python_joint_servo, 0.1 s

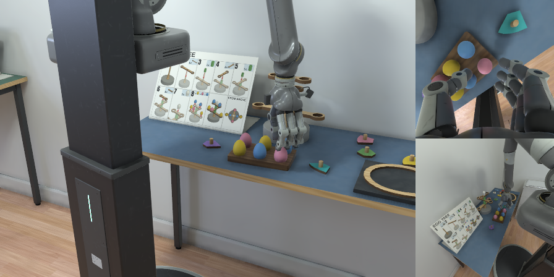R joints 19 55 -15 120 59 15 27, 414 -228 96, 0 -1 -100, -50 -87 1, 54, tips 0 -40 176, 30 37 178, 0 38 178, -30 37 178. Torso joints 936. Base. Camera -738 -926 668, 69 61 -39, 66 -75 -1
arm.servo_j([0.324, 0.963, -0.256, 2.087, 1.037, 0.264, 0.465])
arm.gripper.move(0.054)
arm.move_thumb(0.000, -0.040, 0.176)
arm.move_index(0.030, 0.037, 0.178)
arm.move_middle(0.000, 0.038, 0.178)
arm.move_ring(-0.030, 0.037, 0.178)
torso.move(0.936)
base.move(0.000, 0.000, 0.000)

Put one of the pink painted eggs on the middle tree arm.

arm.servo_j([0.364, 1.004, -0.213, 2.062, 1.069, 0.222, 0.444])
arm.gripper.move(0.055)
arm.move_index(0.030, 0.038, 0.178)
arm.move_ring(-0.030, 0.038, 0.178)
